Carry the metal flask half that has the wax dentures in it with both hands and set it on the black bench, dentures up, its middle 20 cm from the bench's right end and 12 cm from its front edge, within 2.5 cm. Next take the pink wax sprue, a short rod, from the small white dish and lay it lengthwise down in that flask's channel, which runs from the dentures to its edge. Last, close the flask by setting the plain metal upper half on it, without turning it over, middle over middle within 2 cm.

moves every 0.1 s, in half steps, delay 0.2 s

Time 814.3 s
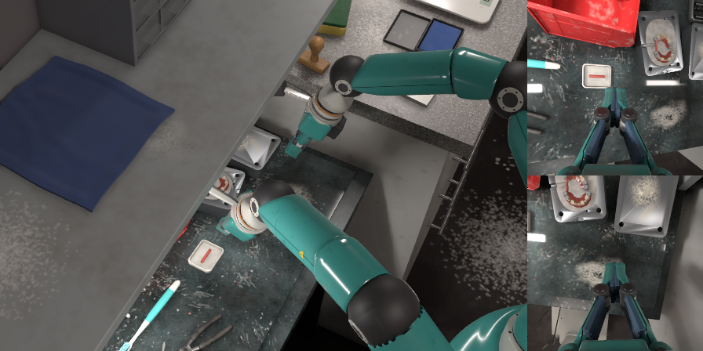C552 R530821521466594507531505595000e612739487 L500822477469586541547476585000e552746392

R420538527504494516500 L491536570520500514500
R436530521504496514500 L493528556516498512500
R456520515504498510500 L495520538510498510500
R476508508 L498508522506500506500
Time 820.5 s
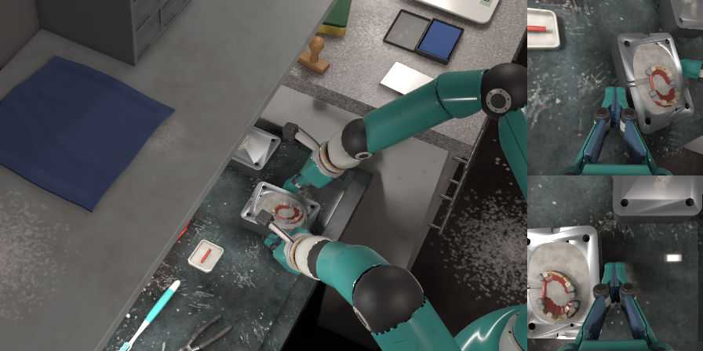C552 R533844516455587518543503590000e609743490 L524844482467572561563468571000e554749398

R502484500 L498482494488500500512
R502480502 L498476494484504500500
R502480502 L496478496484506502500
R502478502 L494480496484508502500
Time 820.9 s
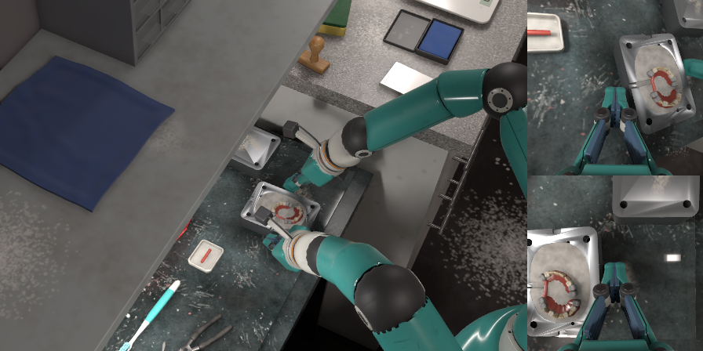C552 R533842516455587518543503590000e610742489 L523842481467576557563473573000e556748398

R502478504 L494480494484508502500
R500478508 L490480494486514504500
R498482516 L480486494490526506500
R496484524 L472490492492534506500
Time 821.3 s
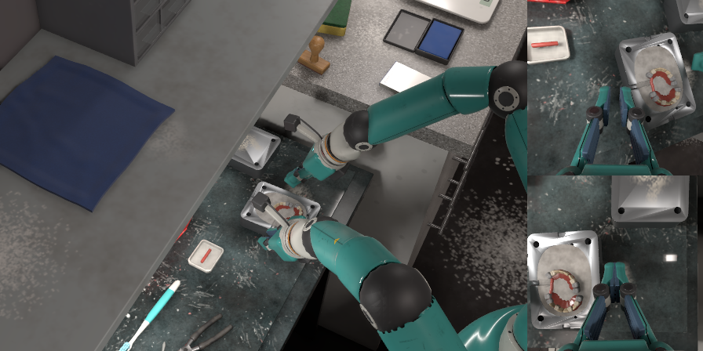C552 R534838517455587518543503590000e612740489 L522838480469581550568482572012e556746397

R496484526498500498500 L470492492494536506500
R494486528 L470492496496538508500
R494490532498502500500 L470494496498538508500
R492494536 L468496494500538506500
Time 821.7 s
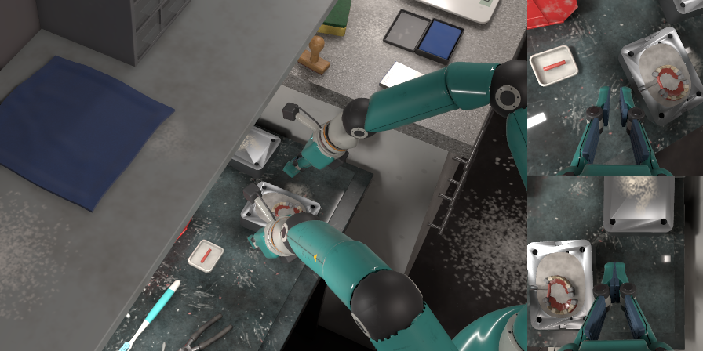C552 R533835521456588518543503590000e612741489 L516836479476583551582488557012e553747394

R493494538 L468496494500538506500
R493494544498500498500 L464496494500544508500
R489492554498502498500 L458496495500554510500
R487492560498502498500 L450494495500560512500
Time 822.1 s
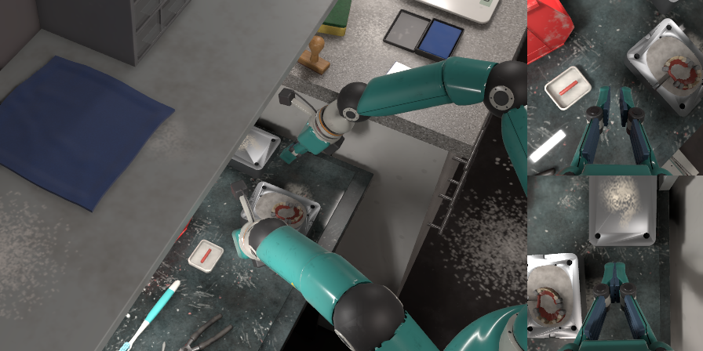C552 R531834529456588517543504590000e611744492 L509836478487582556594493532012e547751391

R489494558 L452496493500560512500
R489492554500502498500 L456496493498556510500
R491492548498502498500 L462496493498548508500
R493494538 L468496494500536506500
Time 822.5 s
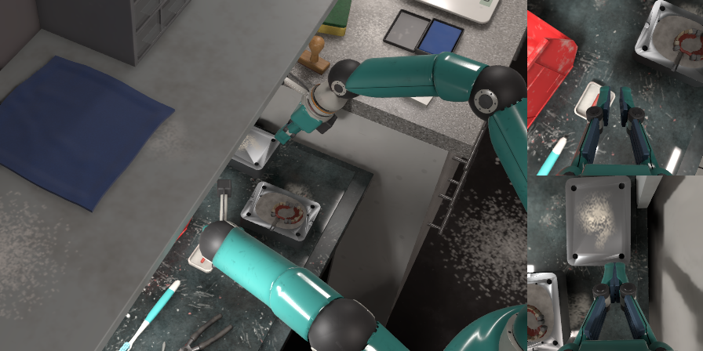C552 R528833541457589516544505590000e608751496 L499835477505582557600501491012e540763392

R496496524 L480496496500524506500
hold
hold
L502496500502500500500
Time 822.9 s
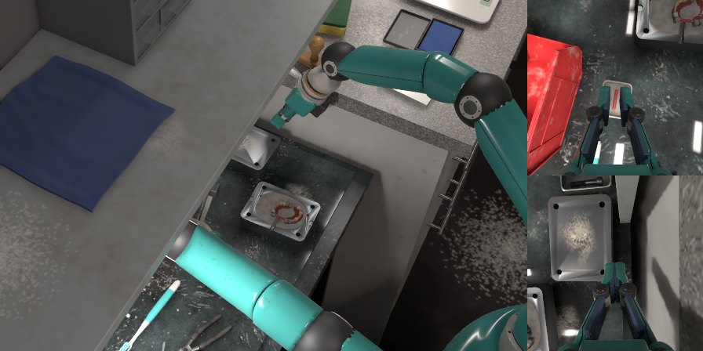C552 R526833550459590515545506589000e604758499 L492835475517583553592506462012e537782398

R500496500
L500496498500500500500
hold
hold
